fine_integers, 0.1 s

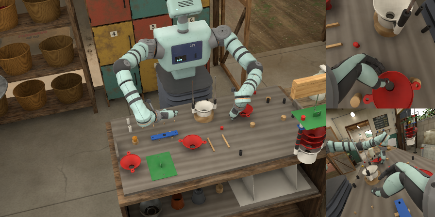R 455 -193 150, -76 44 -47, 50 86 0, 15, tips 13 20 104, 13 59 105, 5 36 62. L 474 164 56, -56 53 -64, -16 69 70, 23, tips 13 -22 104, 20 -57 105, 5 -57 105. Base. Camera 1873 -493 1306, -78 14 -62, 24 97 -8
45484,-19302,14980,-5414,-20069,-3216,1529,1273,1966,10410,1312,5890,10498,530,3620,6238,47426,16372,5582,4997,-24260,-9495,2319,1283,-2153,10398,2001,-5724,10508,495,-5740,10550,0,0,0

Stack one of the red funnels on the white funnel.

45483,-19300,14981,-5421,-20071,-3208,1563,1287,1949,10413,1309,5878,10495,528,3628,6258,47362,16409,5627,4995,-24262,-9497,1578,1283,-2445,10398,2002,-5350,10506,496,-5215,10465,3,4,0
